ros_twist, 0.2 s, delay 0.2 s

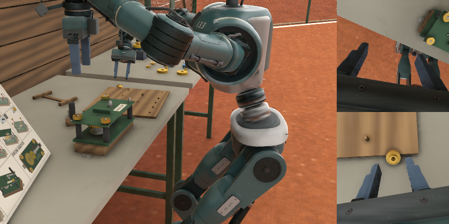R 472 -511 58, 5 53 -85, 100 4 9, 42. L 417 322 317, 0 0 -100, 0 -100 0, 80. Base. Camera 143 1269 559, 6 -93 -35, -100 -7 2

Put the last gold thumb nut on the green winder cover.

right_twist: {linear: {x: 0.005, y: 0.035, z: -0.056}, angular: {x: 0.00, y: 0.00, z: 0.00}}
right_gripper: {position: 0.042}
left_twist: {linear: {x: 0.000, y: 0.000, z: 0.000}, angular: {x: 0.00, y: 0.00, z: 0.00}}
left_gripper: {position: 0.080}
cmd_vel: {linear: {x: 0.000, y: 0.000}, angular: {z: 0.00}}
